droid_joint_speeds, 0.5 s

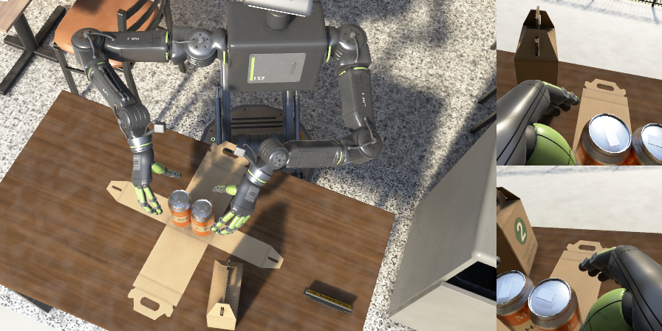R joints 70 94 -62 125 73 -45 84, 460 -327 158, 33 59 -73, 88 -48 1, 96, tips 15 -13 123, 21 104 125, 4 107 126, -13 107 122, -28 104 102. L joints 77 5 -68 91 -135 64 -84, 513 -197 156, -3 -71 -70, -100 5 0, 96, tips 15 12 123, 21 -105 124, 4 -106 125, -13 -106 122, -28 -103 103. Torso joints 272. Base. Camera 1039 -216 1511, -43 8 -90, 7 100 5

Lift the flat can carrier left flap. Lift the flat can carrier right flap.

[0.04, 0.09, 0.07, -0.04, 0.23, -0.05, -0.19, 0.00, 0.000, 0.000, 0.000, 0.000, 0.000, 0.000, 0.000, 0.000, 0.000, 0.000, 0.000, 0.000, 0.000, 0.000, 0.000, 0.05, 0.09, 0.06, 0.07, 0.10, 0.05, -0.04, 0.00, 0.000, 0.000, 0.000, 0.000, 0.000, 0.000, 0.000, 0.000, 0.000, 0.000, 0.000, 0.000, 0.000, -0.002, 0.001, 0.000, 0.000, 0.000, 0.000]
